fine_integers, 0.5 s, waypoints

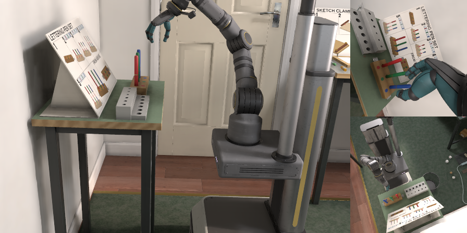R 411 -86 202, 9 -25 -97, 94 33 0, 40, tips 12 13 105, 18 65 106, 3 65 105. Base. Camera 371 1404 472, -2 -93 -37, -100 1 4
41142,-8583,20194,16851,23838,-2243,3974,1223,1305,10479,1775,6531,10553,337,6547,10540,0,0,0

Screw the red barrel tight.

done
